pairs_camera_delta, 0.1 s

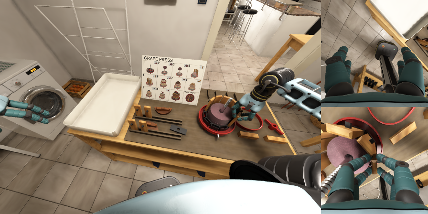R 398 41 543, 0 62 78, 67 58 -46, 6, tips 19 -11 130, 19 11 130, -19 12 131, -19 -11 131. L -454 59 348, 0 61 79, 87 -39 31, 112, tips 19 66 131, 19 -66 131, -19 -66 131, -19 66 131. Base. Camera 1462, 0 -62 -79

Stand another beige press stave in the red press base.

R: position x=+0 y=+0 z=+0 grip=-6 thumb thumb_x=+0 thumb_y=+3 thumb_z=-1 index index_x=+0 index_y=-5 index_z=-2 middle middle_x=+0 middle_y=-5 middle_z=-2 ring ring_x=+0 ring_y=+5 ring_z=-2 | L: position x=+0 y=+0 z=+0 | base forward=+0 left=+0 turn_left=+0.0
